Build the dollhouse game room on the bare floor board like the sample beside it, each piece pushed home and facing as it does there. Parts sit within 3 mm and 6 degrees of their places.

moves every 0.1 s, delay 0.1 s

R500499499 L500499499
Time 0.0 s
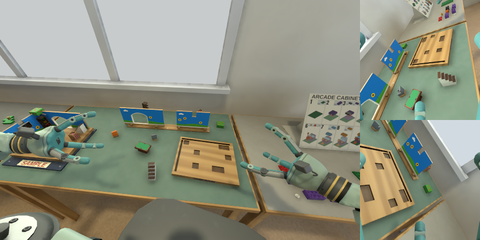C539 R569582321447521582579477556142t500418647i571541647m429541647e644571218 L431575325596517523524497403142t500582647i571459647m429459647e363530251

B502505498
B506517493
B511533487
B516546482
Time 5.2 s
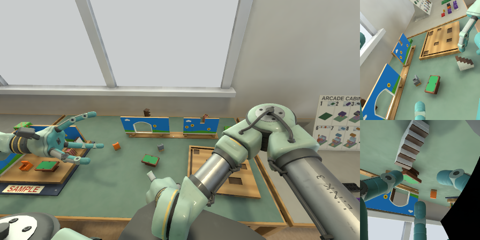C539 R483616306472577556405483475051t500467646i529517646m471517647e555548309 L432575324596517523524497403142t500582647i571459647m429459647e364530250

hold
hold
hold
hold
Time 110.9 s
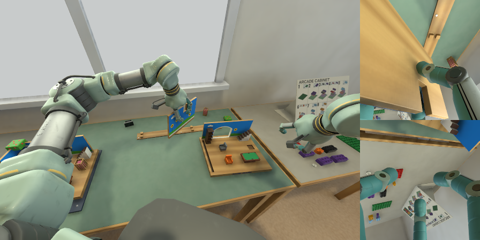C539 R611586341523580555497444583049t500459646i525515647m476514647e639538251 L504586376524593529423500564022t500503645i521484649m478483649e424543338

B479540472
B484529479
B490518487
hold
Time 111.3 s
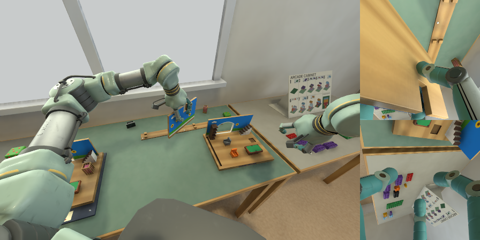C539 R612586341523580555497444583049t500459646i525515647m476514647e640538251 L504586376524593529423500564022t500503645i521484649m478483649e425544338

hold
hold
hold
R497497498500500500500
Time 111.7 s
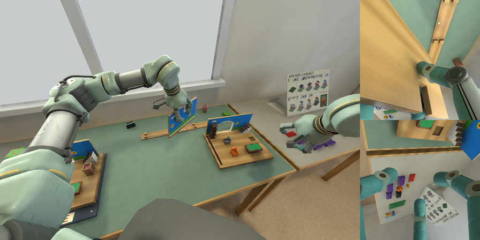C539 R611587341522580555497444583049t500459646i525515647m476514647e638538251 L504586376523593529423500564022t500503645i521484649m478483649e423543338

hold
hold
hold
hold
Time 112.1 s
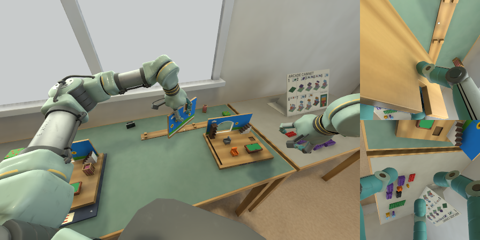C539 R611586341523580555497444583049t500459646i525515647m476514647e639538251 L504586375524593529423500564022t500503645i521484649m478483649e424543338

hold
hold
hold
L502488503
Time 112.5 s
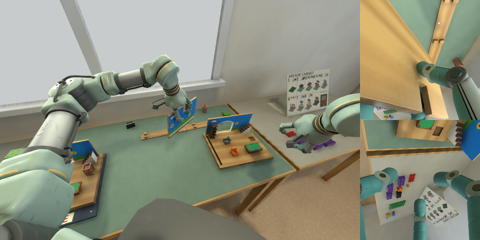C539 R611586341522581555497444583049t500459646i525515647m476514647e638538251 L504586375524593529423500564022t500503645i521484649m478483649e423543338

L507480507
L517475506500498500500
L524479498500495500500
L525491479500488499500
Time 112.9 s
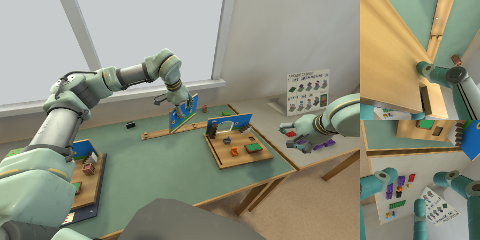C539 R611586341522581555497444583049t500459646i525515647m476514647e639538251 L507581377523593529422500563022t500503645i521484649m478483649e426541338

L521505459500482499500
L515516445500477498500
L511522439499475498500
L514525444499474498500
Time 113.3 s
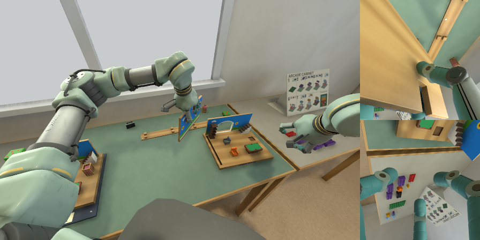C539 R611586341522581555498444583049t500459646i525515647m476514647e638538251 L513583366519592533412501548022t500503645i521484649m478483649e432539339

L521526455499474498500
L534526477499474498500
L545526499499474498500
L553525515499474498500
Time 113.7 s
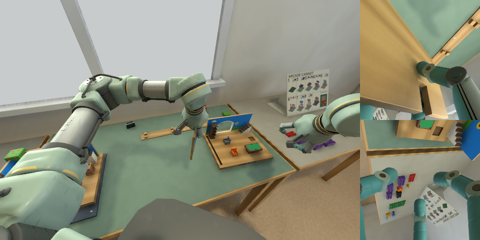C539 R611586341522581555498444583049t500459646i525515647m476514647e638538251 L520591354511592536403503522022t500503645i521484649m478483649e442543342

L555525522500474498500
L554526523500474498500
L550527522501476498500
L539531518501481499500
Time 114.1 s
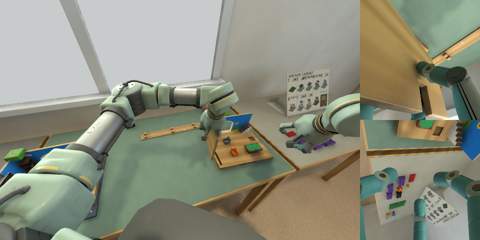C539 R611586341522581555498444583049t500459646i525515647m476514647e638538251 L536599360502593537400504494022t500503645i521484649m478483649e462547341

L527534513501487499500
L514534507
L505530503
L501520500500499499500
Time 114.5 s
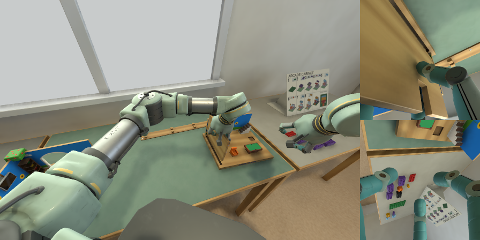C539 R611586341522581555498444583049t500459646i525515647m476514647e638538251 L545610365497593538402505480022t500503645i521484649m478483649e476554339

hold
hold
L499499499
hold
hold
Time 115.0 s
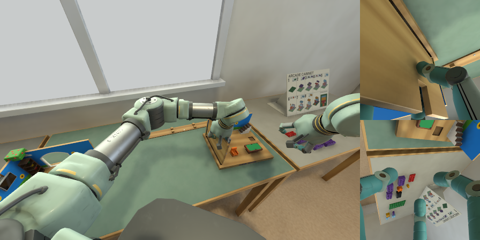C539 R611586341522581555498444583049t500459646i525515647m476514647e638538251 L546614365497593538402505479022t500503645i521484649m478483649e477558338

hold
hold
L498498500
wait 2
L498501500501499500500
L497503500
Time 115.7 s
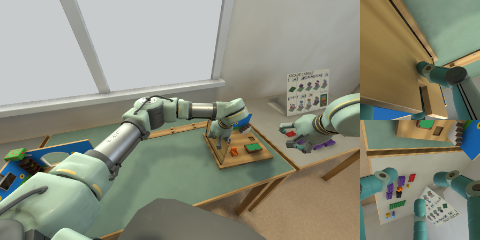C539 R611586341522581555498444583049t500459646i525515647m476514647e638538251 L545614365497593538402505480022t500503645i521484649m478483649e476558338

L497505500
L498505499
L498505499
L499504499
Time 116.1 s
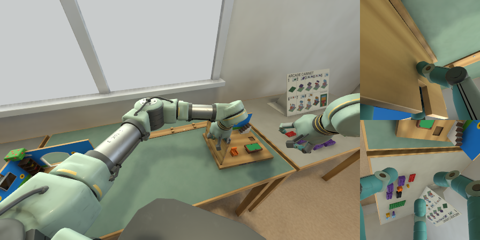C539 R611586341522581555498444583049t500459646i525515647m476514647e638538251 L545616365497592538402505479022t500503645i521484649m478483649e476559338

L499503499
L499502499
L499502499
hold
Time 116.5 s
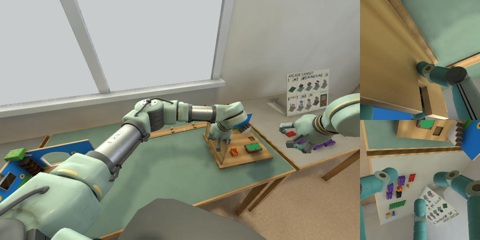C539 R611586341522581555498444583049t500459646i525515647m476514647e638538251 L545617365497592538402506479022t500502645i521483649m478483649e476561338

hold
L498498500
L498495500
L498493500
L498492500501500500500
L498492499
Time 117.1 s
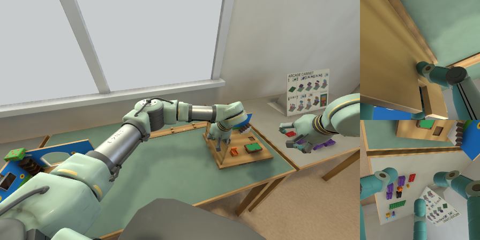C539 R611586341522581555498444583049t500459646i525515647m476514647e638538251 L545617365497592538402505479022t500502645i521483649m478483649e476560338

hold
hold
hold
hold
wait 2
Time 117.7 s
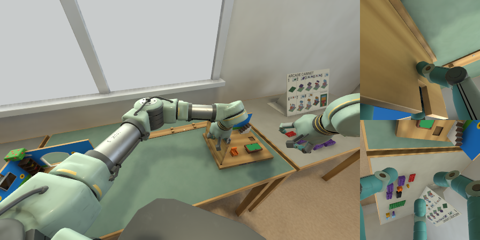C539 R611586341522581555498444583049t500459646i525515647m476514647e638538251 L545616365497592539402506479022t500502645i521483649m478482649e476559338

hold
L499498499
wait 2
L500500499499500500500
L500501499498500500500
L500503499
L500503500
L499503499
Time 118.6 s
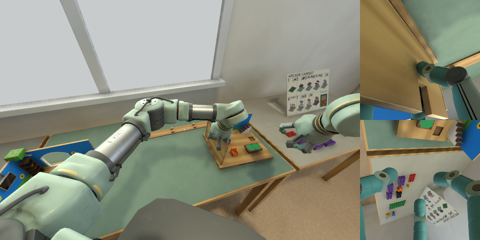C539 R611586341522581555498444583049t500459646i525515647m476514647e638538251 L545616365497593538402505479022t500502645i521483649m478482649e477560338

L499502499
hold
L498501499
hold
hold
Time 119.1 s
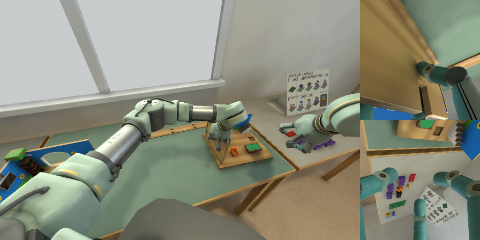C539 R611586341522581555498444583049t500459646i525515647m476514647e638538251 L545617365497593538402505479022t500502645i521483649m478482649e477561338

L499503499
L499506499
L499510499
L499511500
L498512500
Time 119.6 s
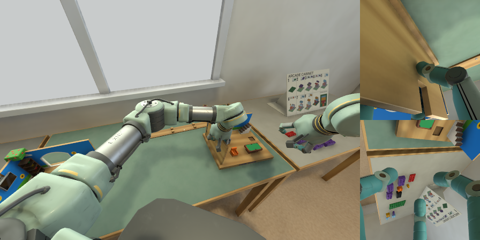C539 R611586341522581555498444583049t500459646i525515647m476514647e638538251 L546618365497593538402505479022t500502645i521483649m478482649e477561338

L498512500
L498511500
hold
hold
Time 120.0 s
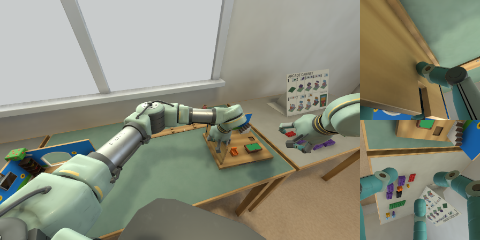C539 R611586341522580555498444583049t500459646i525515647m476514647e638538252 L546620366497592538402506479022t500502644i521483649m478482649e477563338

hold
Lt500505501i512493501m488493501
Lt500507501m487493501
Lt500509501i513493501m486492501
Lt500505501i513492500m487492500
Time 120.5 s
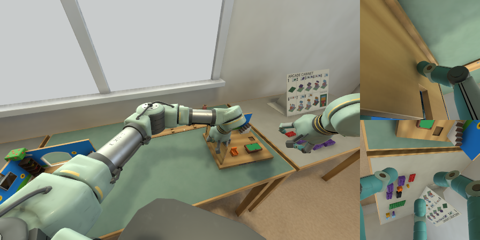C539 R611586341522581555498444583049t500459646i525515647m476514647e638538251 L545622365497593537402505479035t500505645i528479649m471478650e477564338

Lt500498500i512493499
Lt500495499i510497498m494499498
Lt500495499i505500498m496502497
Li502502498
